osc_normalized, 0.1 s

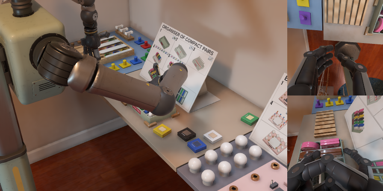R 581 72 61, 4 76 -65, 100 -5 0, 61, tips 0 -48 141, 23 -44 48, 0 31 147, -23 -45 45. L 405 292 167, 0 0 -100, 1 -100 0, 10, tips 0 15 145, 23 -13 147, 0 -13 147, -23 -13 146. Base. Camera -232 -1212 1020, 43 72 -55, 85 -53 -3

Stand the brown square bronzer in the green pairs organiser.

[0.000, 0.000, 0.000, 0.000, 0.000, 0.000, 0.01, 0.000, 0.011, 0.004, 0.000, 0.000, 0.000, 0.000, 0.000, 0.000, 0.000, 0.000, 0.000, 0.000, 0.000, 0.000, 0.000, 0.000, 0.000, 0.85, 0.000, 0.000, 0.000, 0.000, 0.000, 0.000, 0.000, 0.000, 0.000, 0.000, 0.000, 0.000, 0.000, 0.000, 0.000]
